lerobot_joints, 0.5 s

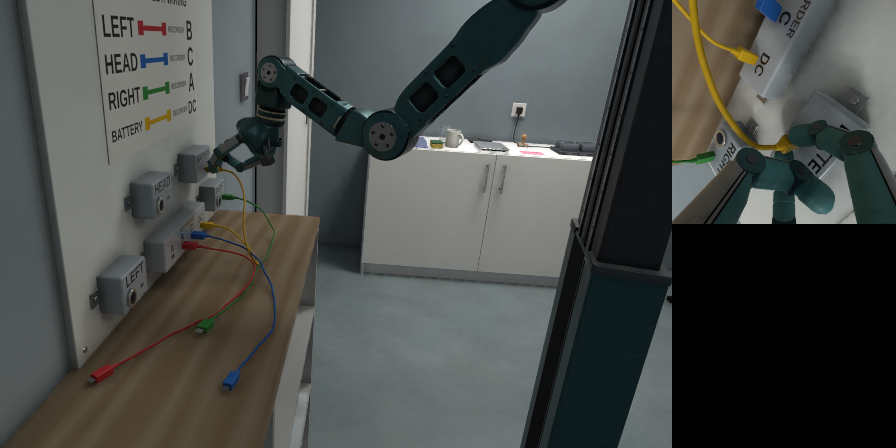R joints 10 32 85 4 -110 -22, 655 -46 175, 72 18 -67, 65 16 75, 21, tips 0 29 105, 12 7 148, -12 7 149. Torso joints 827. Base. Camera 128 901 455, 25 -91 -35, -96 -28 6
{"j1.pos": 9.5, "j2.pos": 32.5, "j3.pos": 84.7, "j4.pos": 3.6, "j5.pos": -109.7, "j6.pos": -21.9, "grip.pos": 14, "thumb_x.pos": 0.0, "thumb_y.pos": 28.8, "thumb_z.pos": 104.9, "index_x.pos": 12.0, "index_y.pos": 6.9, "index_z.pos": 148.4, "middle_x.pos": -12.3, "middle_y.pos": 7.1, "middle_z.pos": 148.6, "t1.pos": 827.0, "forward.pos": 0.0, "left.pos": 0.0, "turn_left.pos": 0.0}

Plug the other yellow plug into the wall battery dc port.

{"j1.pos": 8.8, "j2.pos": 34.7, "j3.pos": 79.9, "j4.pos": 3.4, "j5.pos": -106.9, "j6.pos": -21.5, "grip.pos": 5, "thumb_x.pos": 0.0, "thumb_y.pos": 29.0, "thumb_z.pos": 103.8, "index_x.pos": -1.9, "index_y.pos": -1.4, "index_z.pos": 139.8, "middle_x.pos": 1.6, "middle_y.pos": -1.3, "middle_z.pos": 139.9, "t1.pos": 827.0, "forward.pos": 0.1, "left.pos": 0.0, "turn_left.pos": 0.0}
